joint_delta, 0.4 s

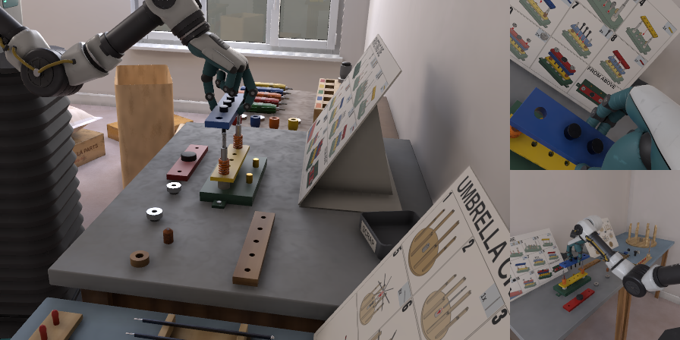R joints 50 18 81 12 -91 5, 635 -372 965, 0 1 -100, 99 -16 0, 38, tips 15 21 124, 24 74 125, 6 74 125, -10 43 56, -22 42 51. Torso joints 307. Base. Camera 675 -1300 1232, 2 92 -40, 100 -1 3

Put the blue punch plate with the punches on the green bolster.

R497482480480526500485t503531490i498484496m499485495r500500500l500500500 B500500500
